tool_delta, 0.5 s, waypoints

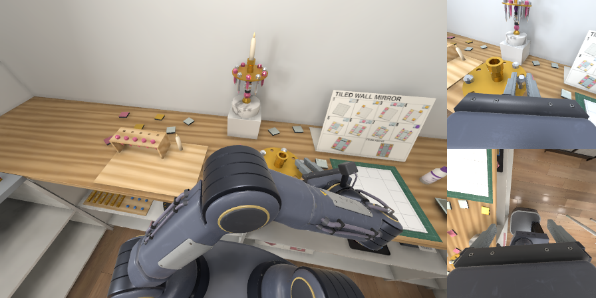R 498 312 -1, 0 100 0, 7 0 -100, 110. L 251 419 306, -20 32 93, 98 1 20, 19. Base. Head 8 49. Camera 1504, 0 75 66, 100 0 0

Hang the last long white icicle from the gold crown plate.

R500500500500500500500 L481500507500500500495 B500500500
